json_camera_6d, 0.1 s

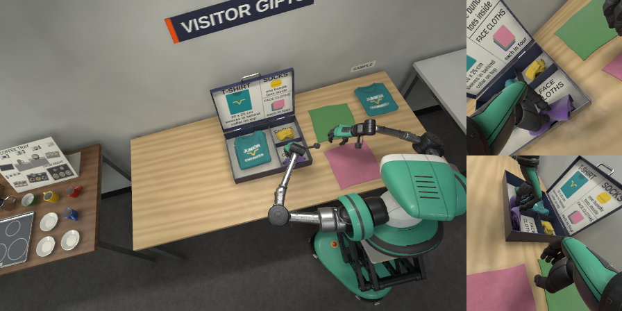R 563 -74 1462, 8 44 90, -89 -37 26, 36, tips 15 21 124, 21 72 125, 4 72 125, -13 73 121, -27 75 109. L 346 5 1495, 18 60 78, 11 78 -62, 2, tips 9 -34 124, 21 -48 125, 8 -54 128, -13 -48 122, -28 -49 109. Base. Camera 2270, -16 -46 -87
{"right": {"position": [0.563, -0.074, 1.462], "rotation": [-0.443, 0.822, -0.359, -0.893, -0.368, 0.260], "gripper": 0.036, "thumb": [0.015, 0.021, 0.124], "index": [0.021, 0.072, 0.125], "middle": [0.004, 0.072, 0.125], "ring": [-0.013, 0.073, 0.121], "little": [-0.027, 0.075, 0.109]}, "left": {"position": [0.346, 0.005, 1.495], "rotation": [0.978, -0.196, -0.077, 0.107, 0.775, -0.623], "gripper": 0.002, "thumb": [0.009, -0.034, 0.124], "index": [0.021, -0.048, 0.125], "middle": [0.008, -0.054, 0.128], "ring": [-0.013, -0.048, 0.122], "little": [-0.028, -0.049, 0.109]}, "base": [0.000, 0.000, 0.000]}

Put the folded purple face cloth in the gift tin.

{"right": {"position": [0.563, -0.074, 1.462], "rotation": [-0.443, 0.821, -0.359, -0.893, -0.368, 0.260], "gripper": 0.035, "thumb": [0.015, 0.021, 0.124], "index": [0.021, 0.072, 0.125], "middle": [0.004, 0.073, 0.125], "ring": [-0.013, 0.072, 0.121], "little": [-0.027, 0.075, 0.109]}, "left": {"position": [0.345, 0.001, 1.505], "rotation": [0.976, -0.206, -0.076, 0.113, 0.769, -0.629], "gripper": 0.000, "thumb": [0.019, -0.068, 0.110], "index": [0.019, -0.031, 0.117], "middle": [0.005, -0.038, 0.120], "ring": [-0.013, -0.048, 0.121], "little": [-0.028, -0.050, 0.109]}, "base": [0.000, 0.000, 0.000]}
